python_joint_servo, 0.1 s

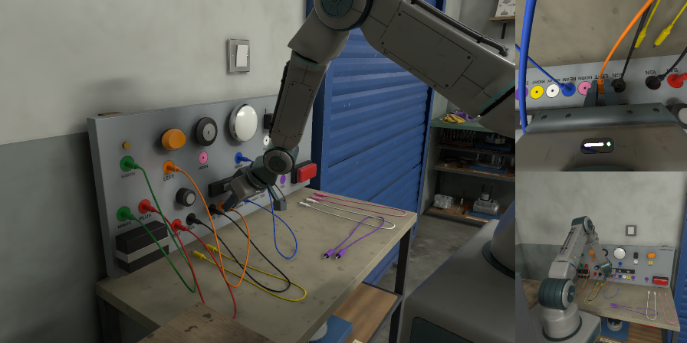R joints -13 50 -14 106 -26 -23 30, 707 46 93, 70 10 -71, -14 99 0, 11. Torso joints 566. Base. Camera 8 620 453, 69 -66 -29, -69 -72 0
arm.servo_j([-0.234, 0.880, -0.240, 1.851, -0.461, -0.407, 0.518])
arm.gripper.move(0.011)
torso.move(0.566)
base.move(0.000, 0.000, 0.000)

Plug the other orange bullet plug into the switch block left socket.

arm.servo_j([-0.233, 0.883, -0.238, 1.844, -0.461, -0.407, 0.519])
arm.gripper.move(0.000)
